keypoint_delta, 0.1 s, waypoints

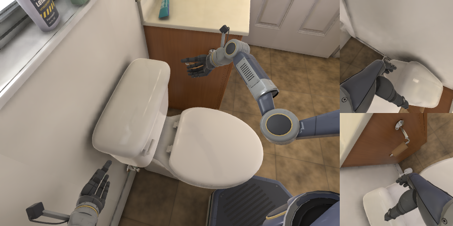R 46 575 619, -96 25 13, 28 85 45, 94, tips 15 -7 124, 21 101 126, 4 102 125, -13 102 122, -27 97 106. L -241 570 157, 28 21 94, 56 -83 2, 96, tips 15 9 124, 21 -103 125, 4 -103 125, -13 -103 121, -28 -101 104. Camera 884, -4 84 54, 100 5 0

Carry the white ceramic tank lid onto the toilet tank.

done
